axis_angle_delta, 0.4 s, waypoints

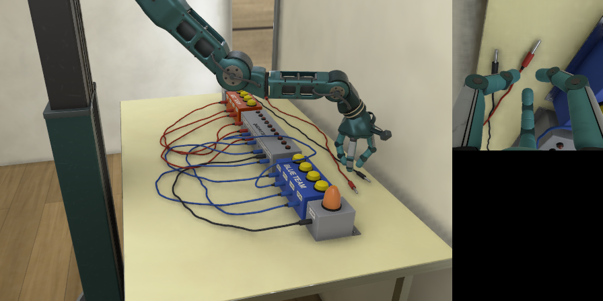R 625 -185 854, 0 0 -100, -99 11 0, 27, tips 0 -21 152, 19 11 152, -19 11 153. Base. Camera 60 -1118 1417, 19 87 -45, 98 -21 -1

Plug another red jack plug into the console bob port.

position: 0.0 -0.2 -5.8; rotation: -0.17 0.42 -0.89 1.1; gripper: 2.7; thumb: 0.0 0.0 0.0; index: 0.0 0.0 0.0; middle: 0.0 0.0 -0.1
base: 0.0 0.0 0.0
